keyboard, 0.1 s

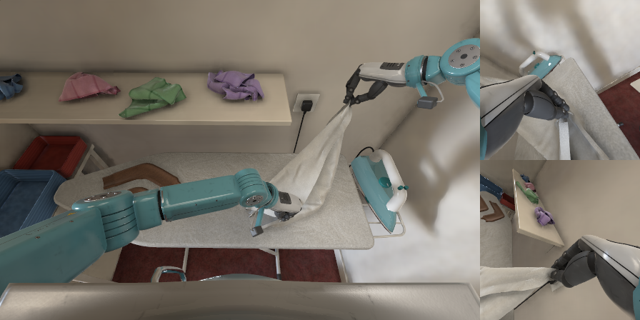R 298 376 473, -22 96 19, -72 -29 63, 0, tips 15 38 123, 21 49 125, 6 40 121. L 129 622 236, 1 100 1, -98 1 -19, 0, tips 13 -41 126, 22 -49 125, 2 -51 125. Base. Head 0 54. Camera 1586, 0 81 58, 100 0 0

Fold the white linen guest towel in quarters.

R> a1 r1 s8 L> a6 r13 w1
